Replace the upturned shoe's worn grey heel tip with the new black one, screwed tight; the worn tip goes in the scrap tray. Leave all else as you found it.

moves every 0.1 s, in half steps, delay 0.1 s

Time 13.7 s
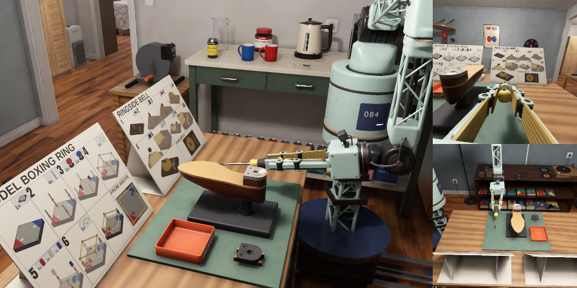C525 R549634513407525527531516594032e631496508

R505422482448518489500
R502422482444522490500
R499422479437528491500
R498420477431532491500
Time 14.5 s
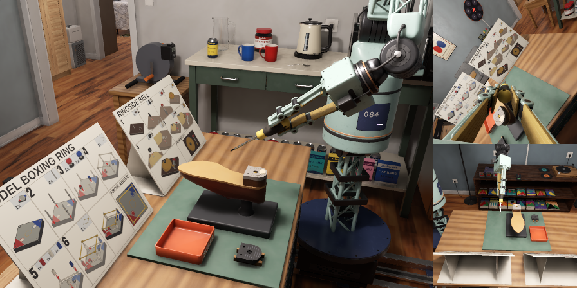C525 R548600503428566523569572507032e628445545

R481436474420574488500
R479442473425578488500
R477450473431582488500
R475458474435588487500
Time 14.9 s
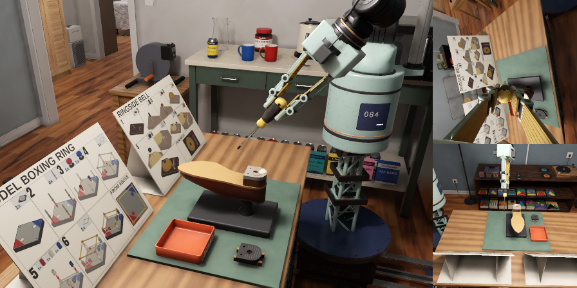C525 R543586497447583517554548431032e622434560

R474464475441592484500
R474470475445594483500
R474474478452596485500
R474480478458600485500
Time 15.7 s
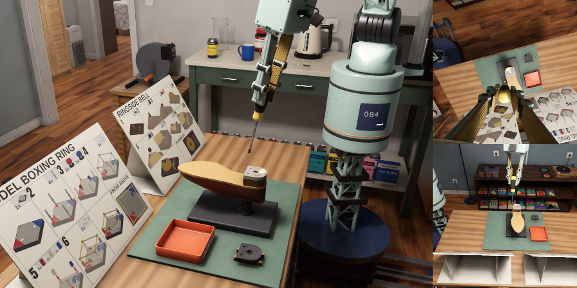C525 R533576487487599505423493436032e603436568

R482506481483592485500
R488508484489584488500
R493508484493574490500
R498510486497562494500
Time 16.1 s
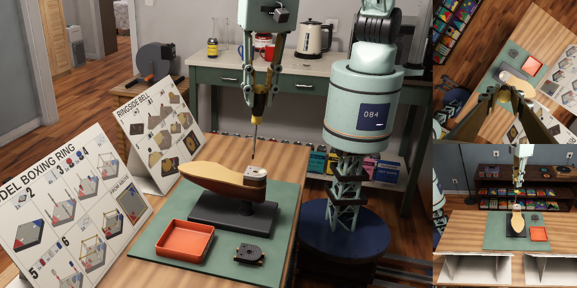C525 R530577483499600501400499497032e595441566

R500512489499550499500
R503510492499540499500
R504510493499528501500
R503514494499518501500
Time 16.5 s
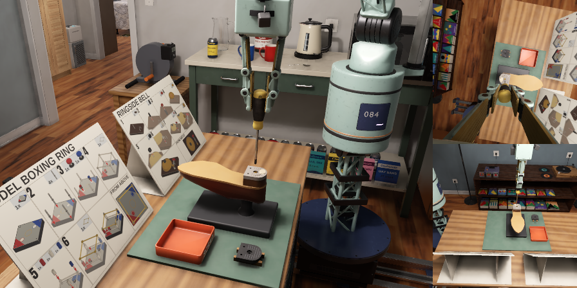C525 R530579480500600500404500529032e594443564

R502512496500510500500
R499506499
R500502500
hold
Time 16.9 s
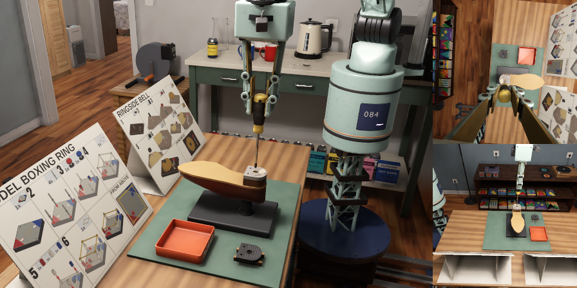C525 R530581480500600500406500533032e594444564

R500500500
hold
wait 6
R501508499
R500516497
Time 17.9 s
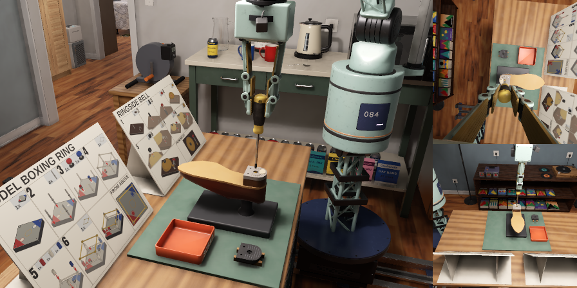C525 R530581480500600500406500533032e594444563

R500518497
R500512500
R501508501
R500508500500496500500
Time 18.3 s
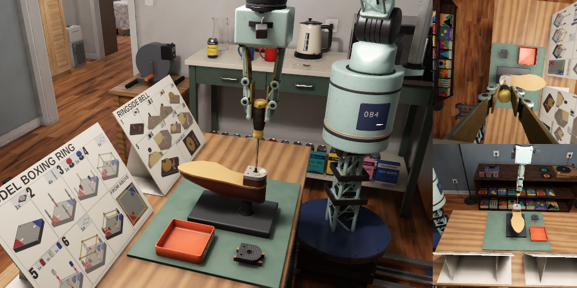C525 R530584479500600500406500533032e594445563

R500510500500472500500
R499510501500444500500
R499510501500428500500
R500510500500422500500
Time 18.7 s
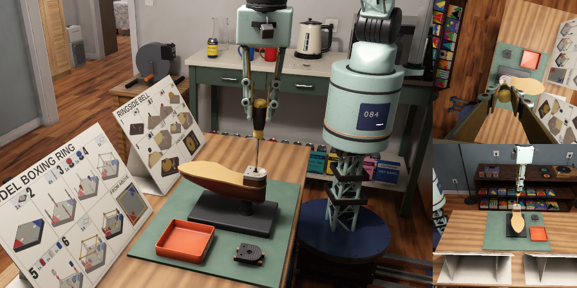C525 R530584480500600499400500505032e593445563

R500510500501420501500
R500510500501420501500
R497510500500420500500
R497510500500418500500
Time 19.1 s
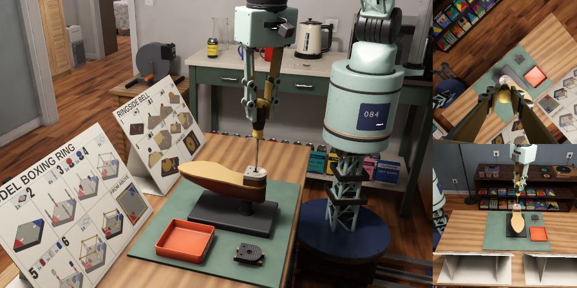C525 R530584480500600500416500446032e593445563

R499510501500418500500
R500510500501420501500
R500510500501420501500
R500510500499420501500
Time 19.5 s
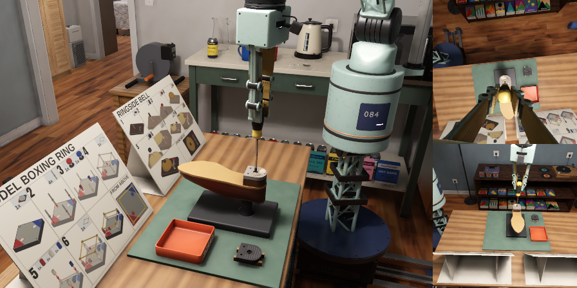C525 R530584480500600500462500407032e593445563

R499510501500418500500
R497510500500418500500
R499510499500420500500
R500510500499420501500
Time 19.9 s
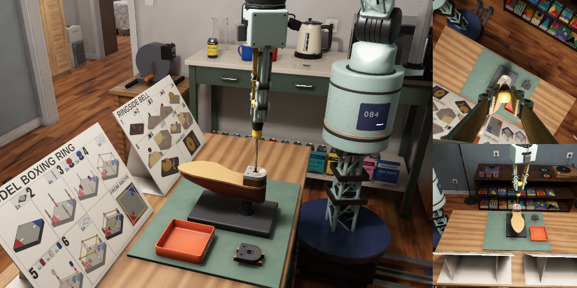C525 R530584480501600500523500403032e593445563

R500510500499420501500
R499510499500418500500
R500510497500418500500
R501510499500420500500
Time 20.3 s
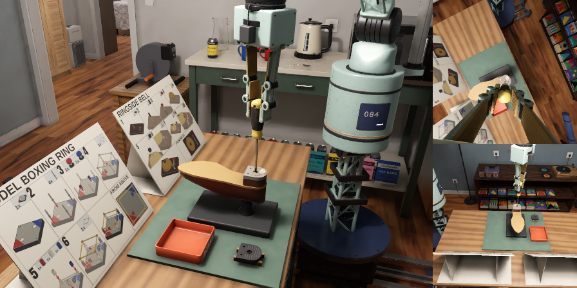C525 R530584480500600500576500435032e593445562

R500510500499420501500
R500510500500420500500
R500510500500420500500
R500510500500418500500
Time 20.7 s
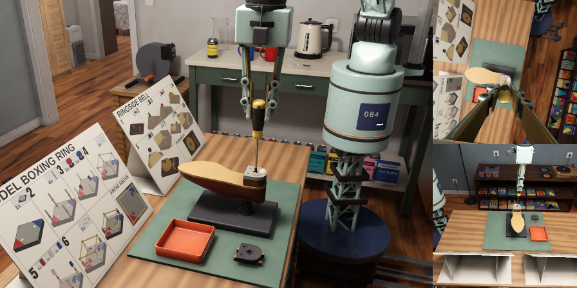C525 R530584479500600500599500490032e593445563

R500510500500418500500
R499510499501420499500
R501510499500420500500
R503510500500420500500
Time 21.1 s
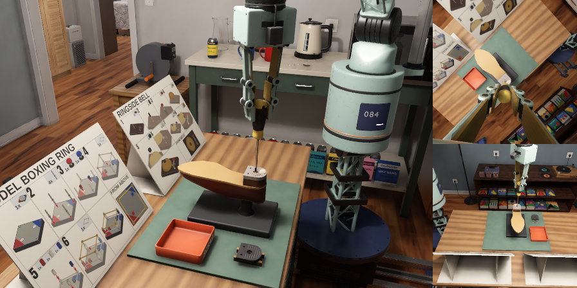C525 R530584479500600500587500550032e593445563

R501510501500418500500
R500510500500418500500
R500510500500420500500
R500510500500420500500
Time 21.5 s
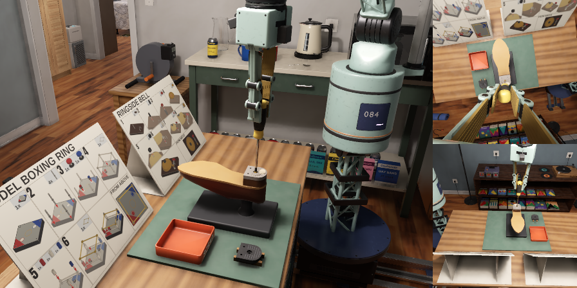C525 R530584479500600500542500591032e593445563

R500510500501420501500
R500510500500418500500
R501510501500418500500
R500510500500424500500
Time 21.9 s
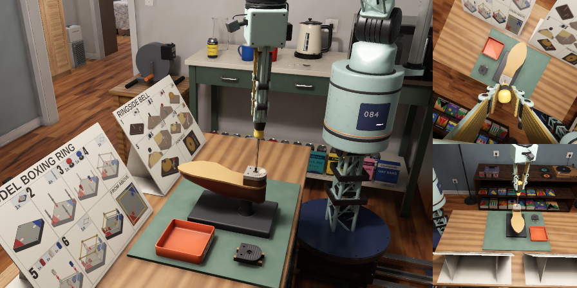C525 R530584479500600500481500598032e593445563

R500510500501434501500
R500510500500452500500
R500510500500476500500
hold
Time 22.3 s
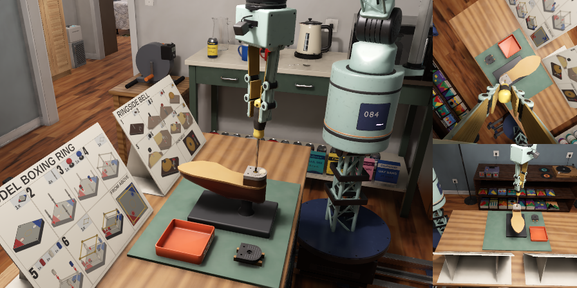C525 R530584479500600500442500581032e593445562

hold
hold
R501504501500504500500
R501498501500514500500
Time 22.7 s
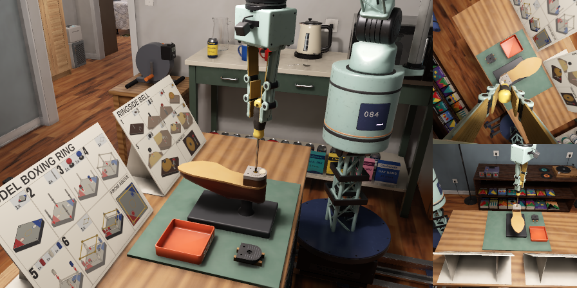C525 R530584479500600500441500581032e593445563

R500496500500542500500
R500498500500568500500
R499500499500578500500
R500500500500578500500
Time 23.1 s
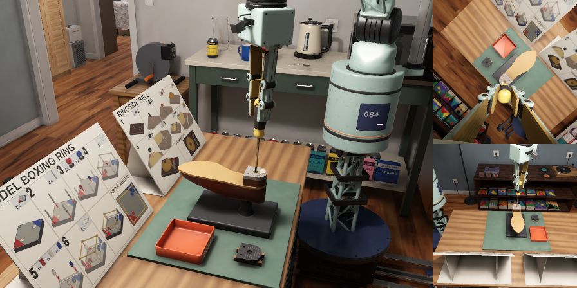C525 R530584479500600500476500597032e593445563

R500500500500580500500
R500500500500580500500
R499500499500580500500
R497500500500580500500
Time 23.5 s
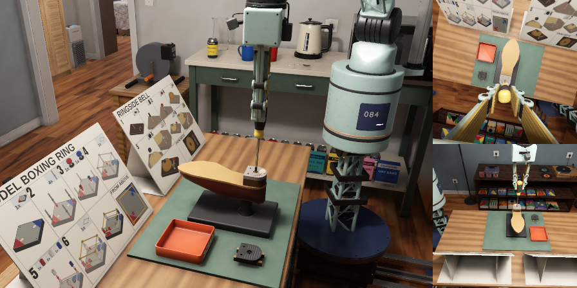C525 R530584479500600500537500593032e593445563

R499500501500578500500
R499500501500580500500
R500500500500580500500
R500500500500580500500
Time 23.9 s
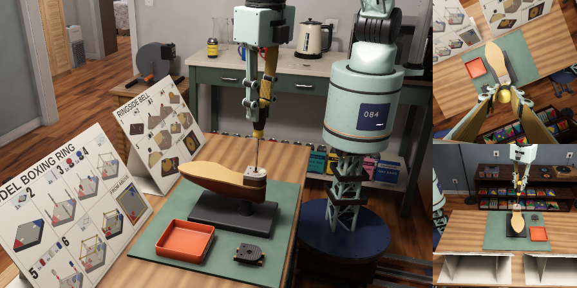C525 R530584479500600500584500554032e593445563

R500500500500580500500
R500498500500580500500
R500498500500580500500
R500500500500580500500
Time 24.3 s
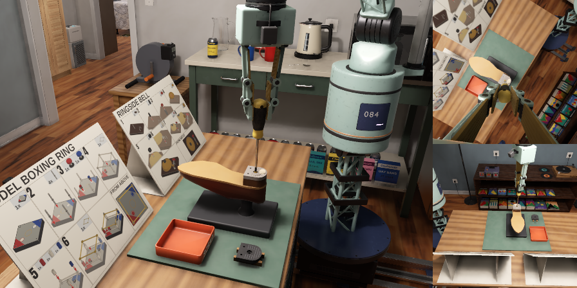C525 R530584479500600500600500495032e593445563

R499500501500580500500
R499500501500580500500
R501500501500580500500
R501500501500580500500
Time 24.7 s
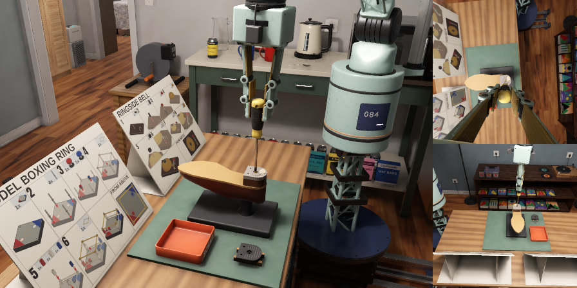C525 R530584480500600500578500438032e593445563

R500500500500580500500
R500500500500580500500
R500500500500580500500
R501500501500580500500
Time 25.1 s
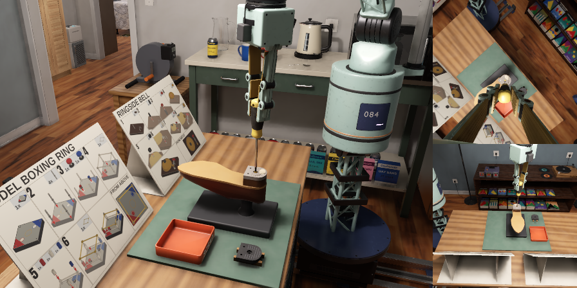C525 R530584480500600500527500404032e593445563

R501498501500580500500
R501498501500580500500
R500500500500580500500
R500500500500580500500
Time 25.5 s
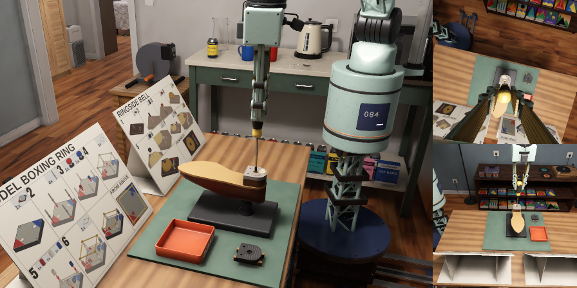C525 R530583480500600500466500406032e594444563

R501500499500578500500
R501500499500578500500
R501502499500572500500
R500504500500544500500
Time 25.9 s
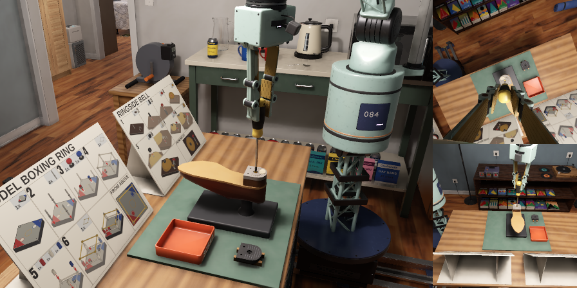C525 R530584480500600501418500442032e594445563

R500508500500510500500
R500508500499468499500
R499508501499434499500
R499508501500420500500
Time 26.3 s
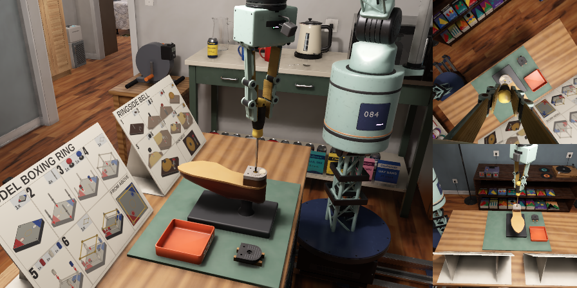C525 R530584480500600500421500439032e593445563

R500508500500418500500
R500508500500418500500
R500508500500418500500
R500508500500420500500
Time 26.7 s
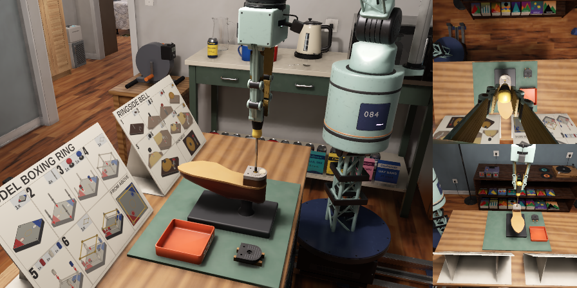C525 R530584480500600500471500404032e593445563

R500508500500418500500
R500508500500418500500
R500506500500420500500
R499506499500418500500
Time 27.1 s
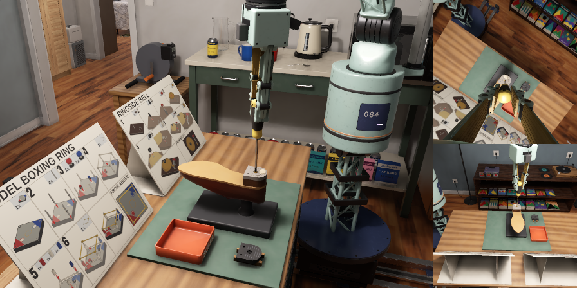C525 R530584480500600500532500405032e593445563

R499506499500418500500
R499506499500420500500
R500506500500418500500
R500506500500418500500
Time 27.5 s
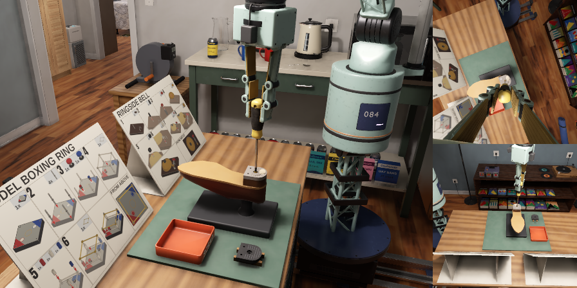C525 R530584479500600500581500441032e593445563

R500506500500418500500
R500506500500418500500
R500506500500418500500
R500506500500420500500
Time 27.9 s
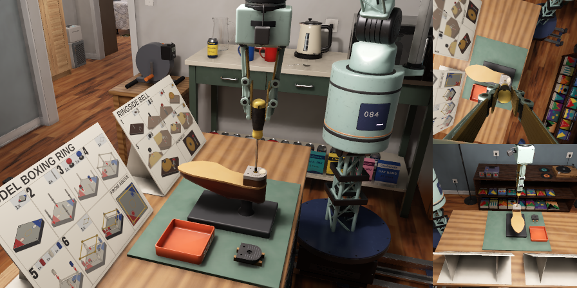C525 R530584479500600500600500499032e593445563

R501506499500418500500
R501506499500418500500
R500506500500418500500
R500506500500418500500
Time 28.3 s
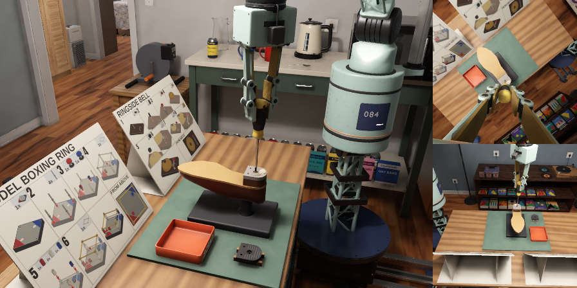C525 R530584479500600500582500557032e593445563

R500506500500420500500
R500506500500420500500
R500506500500418500500
R501506501500418500500
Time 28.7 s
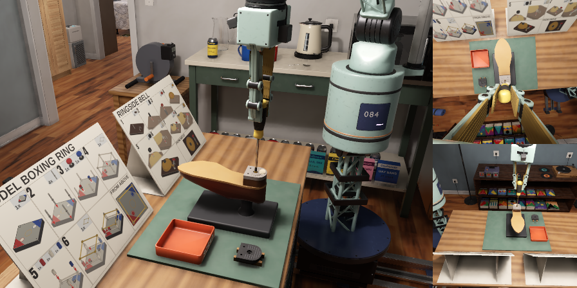C525 R530584479500600500534500594032e593445563

R501506501500418500500
R501506501500418500500
R500506500500418500500
R500506500500418500500
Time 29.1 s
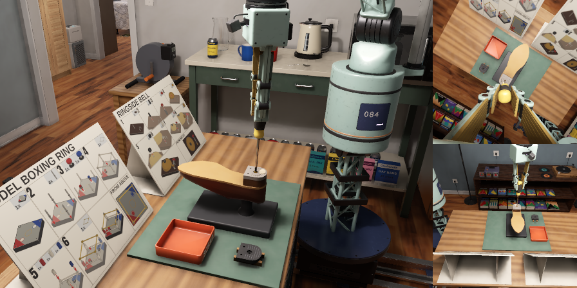C525 R530584479500600500473500596032e593445563

R500506500500438500500
R500506500500470500500
hold
hold
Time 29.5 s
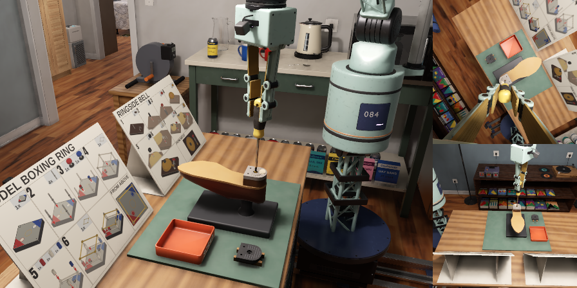C525 R530584479500600500441500581032e593445563

R500502500500504500500
R500498500500512500500
R500496500500540500500
R500498500500568500500
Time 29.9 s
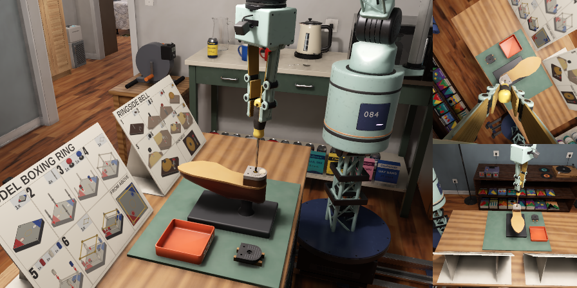C525 R530584479500600500448500586032e593445563

R500500500500578500500
R500500500500580500500
R500500500500580500500
R499500499500580500500
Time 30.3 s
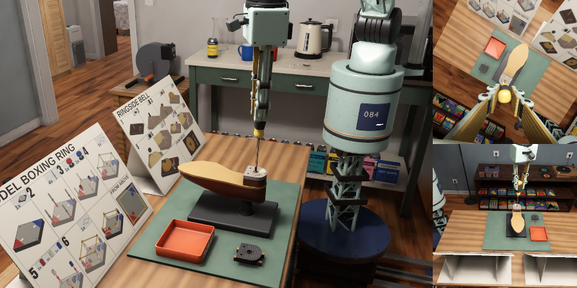C525 R530583479500600500506500600032e594444563

R499500499500580500500
R500500500500580500500
R499500501500580500500
R499500501500580500500
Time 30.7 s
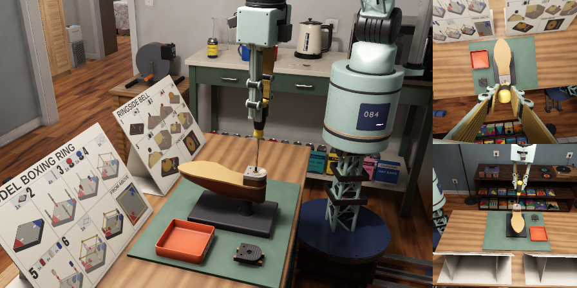C525 R530583479500600500563500577032e593445563

R500500500500580500500
R500500500500580500500
R500498500500580500500
R499498501500580500500
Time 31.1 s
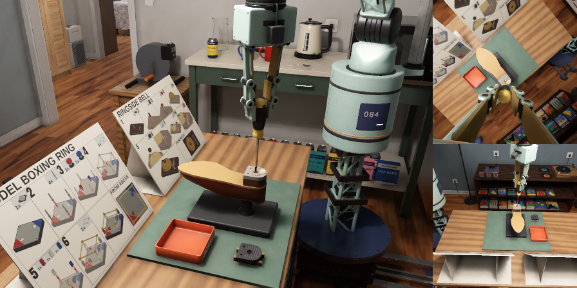C525 R530583479500600500597500526032e593445563

R500498500500580500500
R500500500500580500500
R500500500500580500500
R501500501500580500500
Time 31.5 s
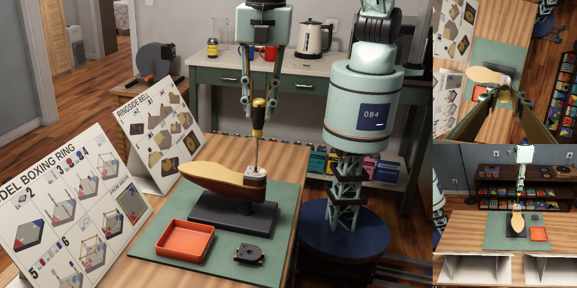C525 R530583479500600500593500465032e593445563

R501500501500580500500
R500500500500580500500
R500500500500580500500
R500500500500580500500
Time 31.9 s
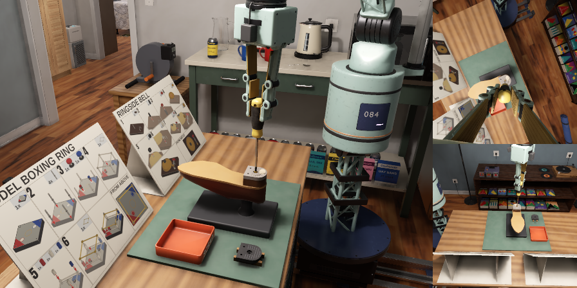C525 R530583480500600500555500417032e594445563

R500500500500580500500
R500500500499580499500
R501498501500580500500
R501498501500580500500
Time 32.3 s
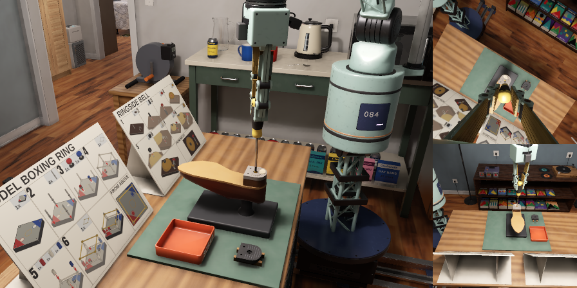C525 R530583480500600500496500400032e593445563

R500500500500580500500
R500500500500580500500
R501500499500580500500
R501500499500580500500
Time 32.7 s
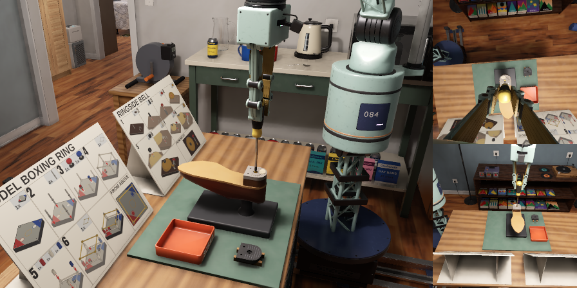C525 R530583480500600500438500421032e593445563

R500502500500570500500
R500504500500542500500
R500508500500508500500
R500508500500464500500
